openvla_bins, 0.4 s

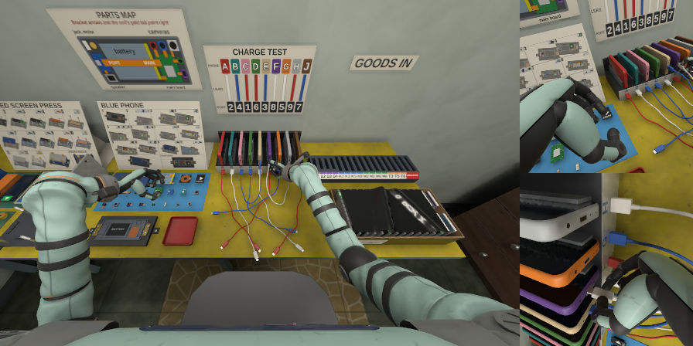R 34 -40 736, -73 -55 41, 1 58 81, 2, tips 14 28 90, 16 49 92, 6 38 52. L -286 46 510, 57 48 66, 5 79 -61, 14, tips 14 -21 91, 14 -58 91, 6 -37 62. Base. Head 0 49. Camera 1442, 0 -62 -79

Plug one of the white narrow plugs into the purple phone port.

126 129 131 127 127 127 0 128 128 128 128 128 128 128 128 128 128 128 128 128 128 128 46 128 128 128 128 128 128 128 128 128 128 128 128 128 128
